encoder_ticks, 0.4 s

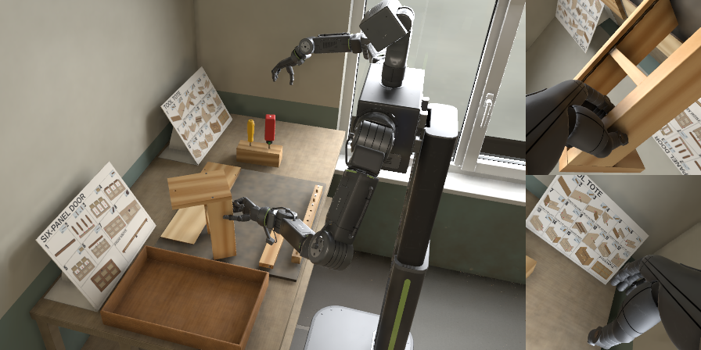R joints 83 81 -99 67 106 -36 -14, 520 -605 1132, 4 1 -100, 99 -11 4, 62, tips 12 2 105, 17 76 105, 4 77 105, -10 77 102, -23 78 90. L joints 9 41 -59 101 -76 -49 24, 501 188 1020, 87 50 0, -50 87 1, 9, tips 13 -27 104, 20 -49 106, 5 -49 104, -9 -35 47, -18 -34 43. Torso joints 934. Base. Camera 25 1427 2134, 22 -78 -58, -96 -28 2
2994,2965,917,2806,3251,1637,1884,62,12,2,105,17,76,105,4,77,105,-10,77,102,-23,78,90,2155,2511,1380,3197,1179,1493,2319,9,13,-27,104,20,-49,106,5,-49,104,-9,-35,47,-18,-34,43,934,0,0,2048

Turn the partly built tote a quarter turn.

2993,2966,917,2806,3251,1637,1883,62,12,2,105,17,77,106,3,78,105,-10,77,102,-23,79,91,2205,2471,1370,3256,1385,1478,1980,0,22,-74,68,14,-21,89,4,-26,88,-8,-35,48,-18,-34,43,934,0,0,2048
